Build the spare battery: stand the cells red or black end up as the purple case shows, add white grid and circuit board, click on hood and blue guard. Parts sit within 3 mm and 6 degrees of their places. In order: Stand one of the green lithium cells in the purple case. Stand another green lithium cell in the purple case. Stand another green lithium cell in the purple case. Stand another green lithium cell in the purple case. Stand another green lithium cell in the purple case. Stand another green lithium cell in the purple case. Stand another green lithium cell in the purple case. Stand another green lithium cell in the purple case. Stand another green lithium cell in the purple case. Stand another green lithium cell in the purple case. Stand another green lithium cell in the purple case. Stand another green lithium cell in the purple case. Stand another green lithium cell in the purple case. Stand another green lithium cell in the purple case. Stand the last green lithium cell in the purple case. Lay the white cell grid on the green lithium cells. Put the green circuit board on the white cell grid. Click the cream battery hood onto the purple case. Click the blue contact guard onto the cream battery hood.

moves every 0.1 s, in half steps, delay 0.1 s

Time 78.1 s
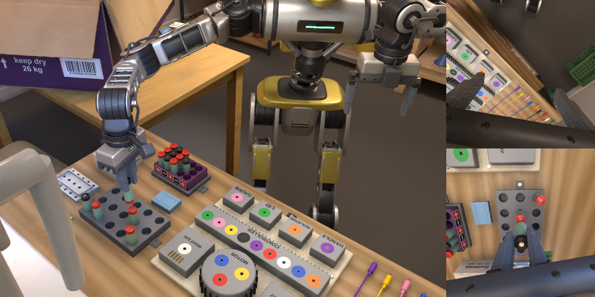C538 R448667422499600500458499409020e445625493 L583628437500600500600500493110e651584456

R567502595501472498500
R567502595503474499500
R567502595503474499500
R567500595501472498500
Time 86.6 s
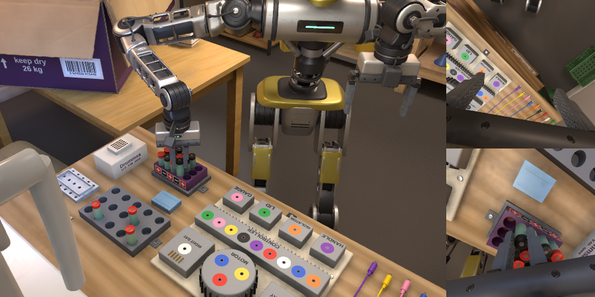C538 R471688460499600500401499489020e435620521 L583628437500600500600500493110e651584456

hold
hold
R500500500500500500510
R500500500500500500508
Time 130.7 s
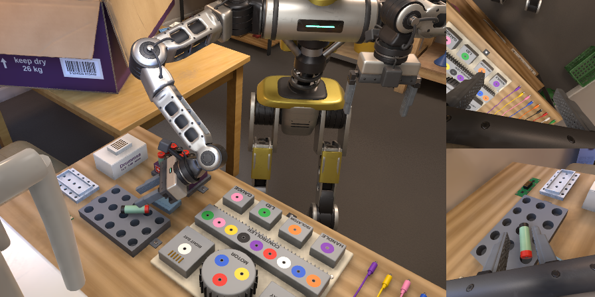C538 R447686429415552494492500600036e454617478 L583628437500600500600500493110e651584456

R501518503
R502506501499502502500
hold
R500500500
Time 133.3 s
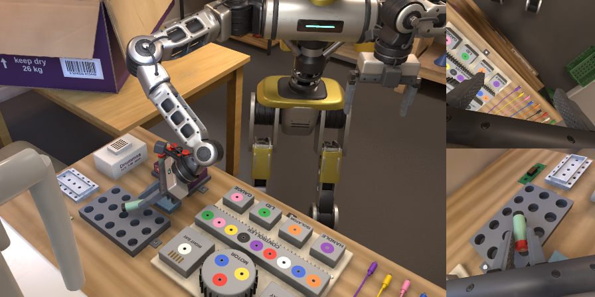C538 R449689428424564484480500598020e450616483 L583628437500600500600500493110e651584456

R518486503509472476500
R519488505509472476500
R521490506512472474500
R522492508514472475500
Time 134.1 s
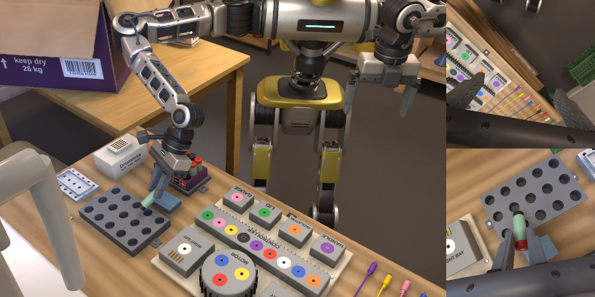C538 R458684431462589473442500581020e439609500 L583628437500600500600500493110e651584456

R525494514518472481500
R525494514520472482500
R524494515520472482500
R524494515521472484500
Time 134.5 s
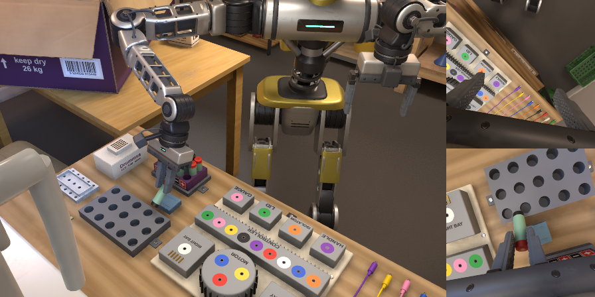C538 R463683434481596480426499567020e438607503 L583628437500600500600500493110e651584456

R524494515521472484500
R524492515523472485500
R522492517524472488500
R521492518524472488500
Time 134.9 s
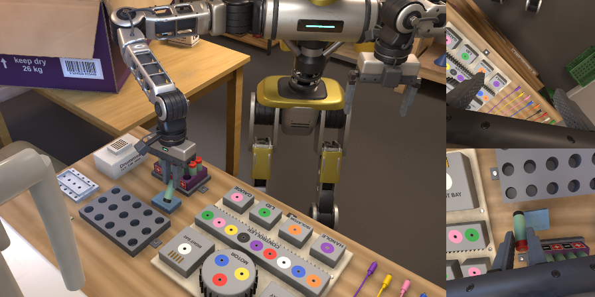C538 R468682437496600493414500551020e438607503 L583628437500600500600500493110e651584456

R521492518525472490500e509492476 Le500502500
R520494520525472490500e513492471
R519494522526472493500
R517494523526472493500
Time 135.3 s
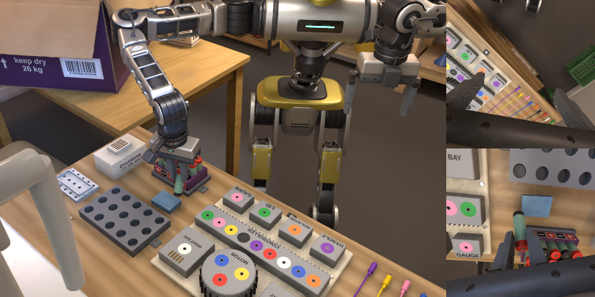C538 R473680441503599511405500531020e440606497 L583628437500600500600500493110e651584456

R514494525526472495500
R509498527527472497500
R504500529527472497500
R502502529528474500500
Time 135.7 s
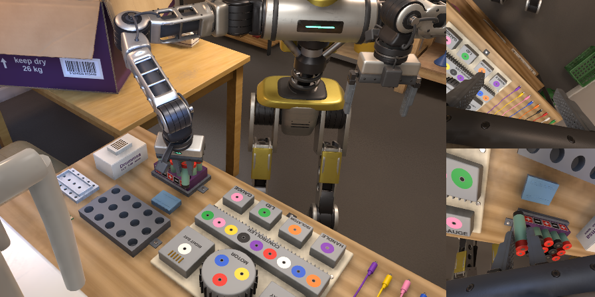C538 R476679447503595531401499511020e443606491 L583628437500600500600500493110e651584456

R498502529525474501500
R496506533521478501500
R494508534513486500500
R496506522506494500500
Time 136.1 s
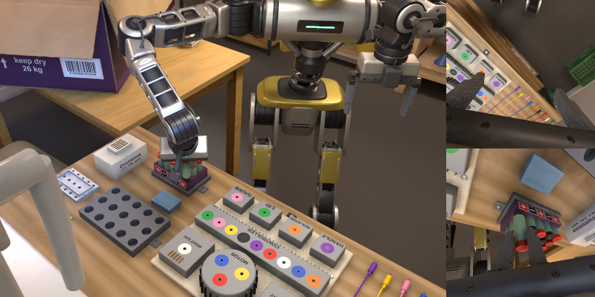C538 R476680453496588547400499492020e446607487 L583628437500600500600500493110e651584456

hold
hold
hold
hold
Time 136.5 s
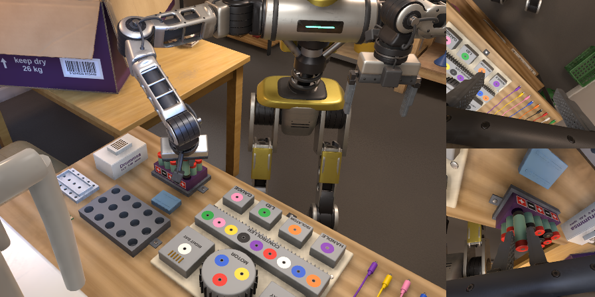C538 R475681456494587550401500489020e446607487 L583628437500600500600500493110e651584456

R502502501
R501504503
R501508503
R500510500
R500512500
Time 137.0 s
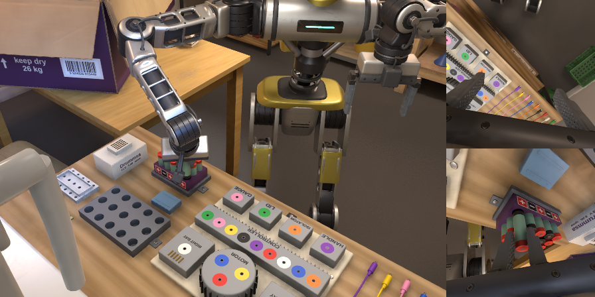C538 R475682456494587550401500489020e446608488 L583628437500600500600500493110e651584456

R500512500
R500512500
R500510500
R500512500
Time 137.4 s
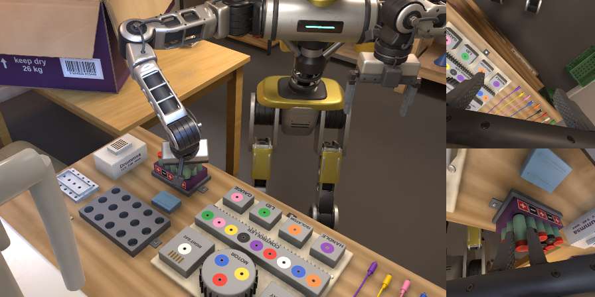C538 R475685456494587550401500489020e446609487 L583628437500600500600500493110e651584456

R500512500
R500512500
R500510500
R500510500
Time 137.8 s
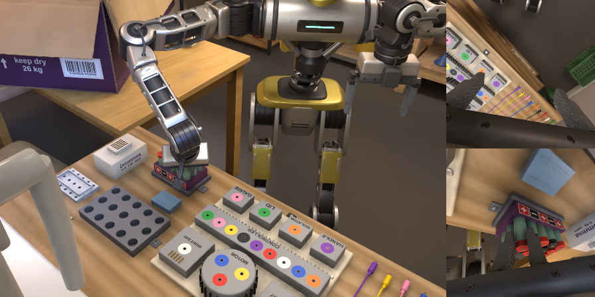C538 R475687456494587550401500489020e447610486 L583628437500600500600500493110e651584456

R500512500
R500512500
R500512500
R500510500
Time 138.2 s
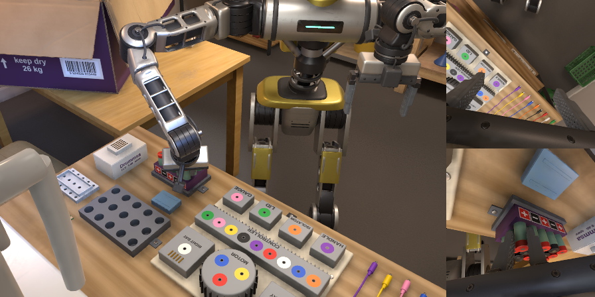C538 R475690456494587550401500489020e447611486 L583628437500600500600500493110e651584456

R500506500
hold
hold
R500500500501500498510
R500500500501500498509
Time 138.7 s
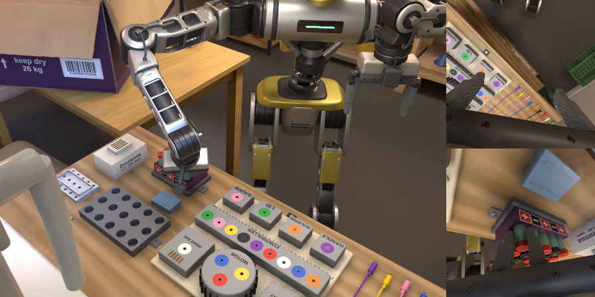C538 R475691456494587550401500489020e447611486 L583628437500600500600500493110e651584456

hold
hold
R500496500
R500468500
R496438499497498501532e488468515
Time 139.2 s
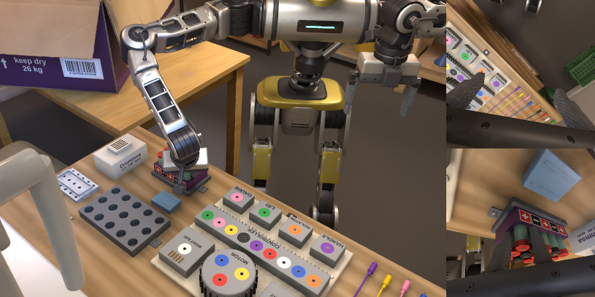C538 R475691456495586550401500489029e447611486 L583628437500600500600500493110e651584456

R468430499492488499500
R434442499486478497500
R406468499484474496500
R393492501482472497500
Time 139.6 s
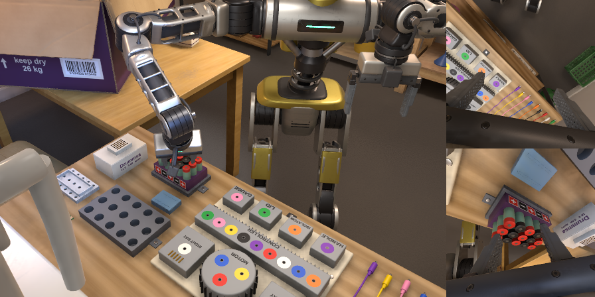C538 R469678456492589544402501481061e443605493 L583628437500600500600500493110e651584456

R389504499482472496500
R387506499483472494500
R387506499483472494500
R389508499483472494500
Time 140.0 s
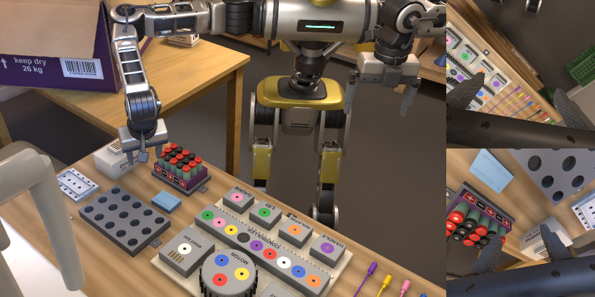C538 R445677456488595530408501462061e437606507 L583628437500600500600500493110e651584456

R391508500484472492500
R391506500484472492500
R391508500485472490500
R393512501485470490500
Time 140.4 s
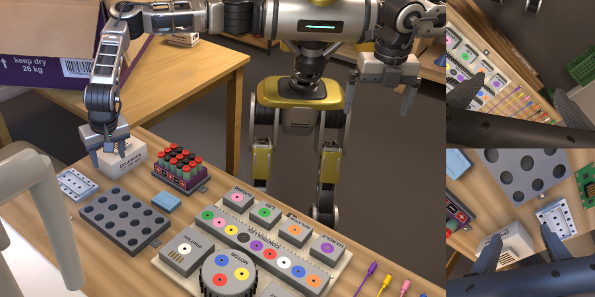C538 R422679456489598516417500444061e435607516 L583628437500600500600500493110e651584456

R406534499485470490500
R424560497487472489500e504506472
R454572498491476490500
R482564496492480493500
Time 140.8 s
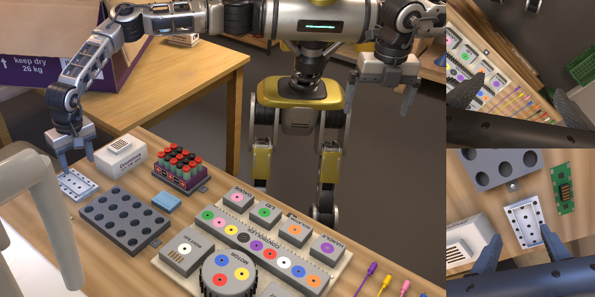C538 R402686456496600504430500428061e435609515 L583628437500600500600500493110e651584456

R498542499495488496500
R501516498
hold
hold
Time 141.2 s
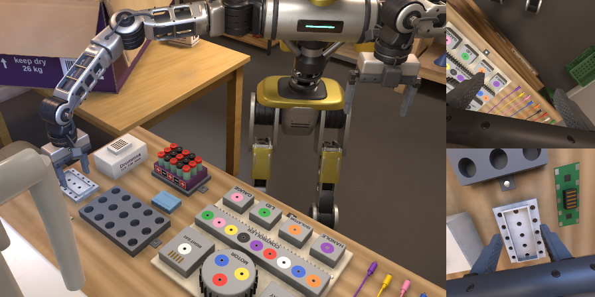C538 R399695456499600500437500422061e436611511 L583628437500600500600500493110e651584456

R504514500
R504528500
R503532499
R500524500
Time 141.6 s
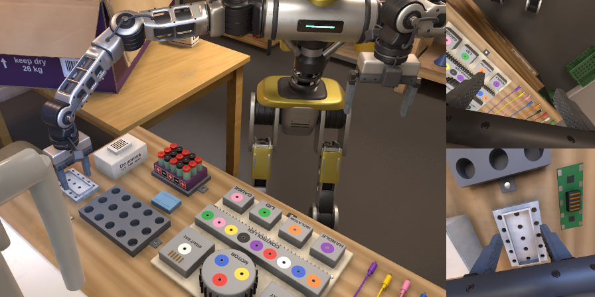C538 R400698455499600500437500422061e436612510 L583628437500600500600500493110e651584456

R499512502
R500504500
hold
hold
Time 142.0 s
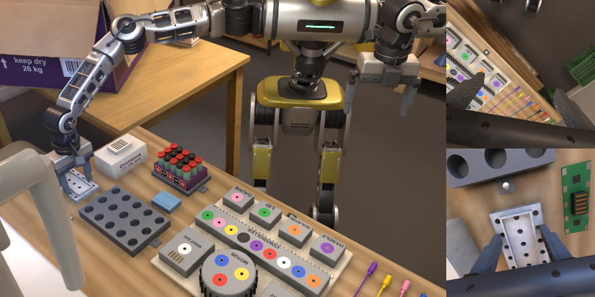C538 R400701455499600500437500422061e437614508 L583628437500600500600500493110e651584456

R500500500500500500480
hold
hold
hold
R500494500500500500495
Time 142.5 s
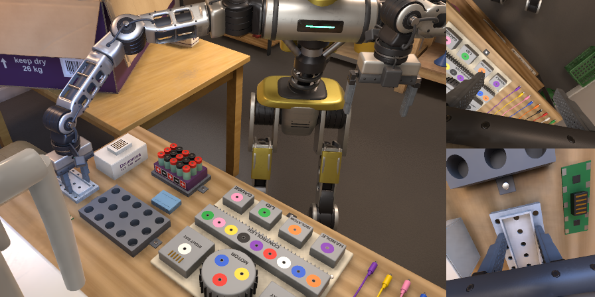C538 R400701455499600500437500422045e437614508 L583628437500600500600500493110e651584456

R500468500
R503436499
R504410500
R512398502
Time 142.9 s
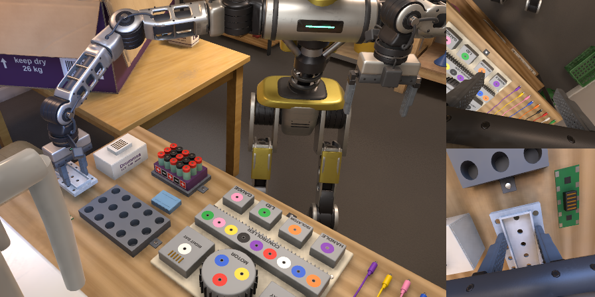C538 R400692455499600500437499422045e436611511 L583628437500600500600500493110e651584456

R540410506501500498500
R570432511
R594464516
R607488516
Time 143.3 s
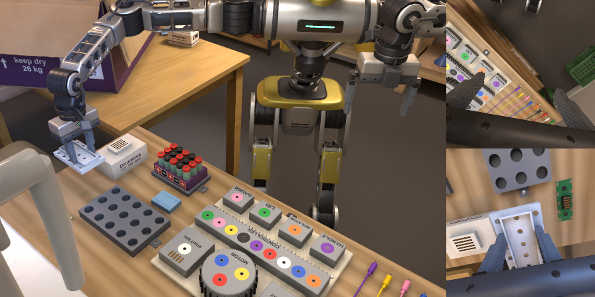C538 R411675457499600500437499422045e434607523 L583628437500600500600500493110e651584456

R613500517
R613502517
R613502518
R613502517
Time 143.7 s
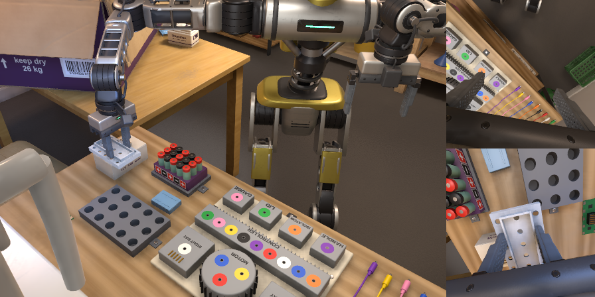C538 R434674460499600500437499422045e434608531 L583628437500600500600500493110e651584456

R613504517
R611504516
R611504516
R607508516
